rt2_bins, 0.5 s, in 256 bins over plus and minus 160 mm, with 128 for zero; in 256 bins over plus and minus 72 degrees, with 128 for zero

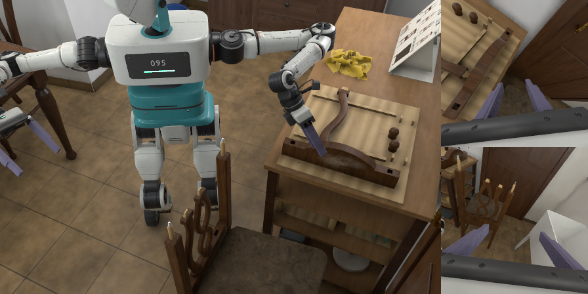R 436 -347 1035, 52 67 -53, 85 -45 27, 128. L 359 503 948, 31 49 -81, 90 11 41, 56. Base. Camera 1215 184 1880, -69 0 -73, 3 100 -3

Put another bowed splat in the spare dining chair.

0 128 128 128 128 128 128 0 48 185 107 138 145 156 143 128 128 128
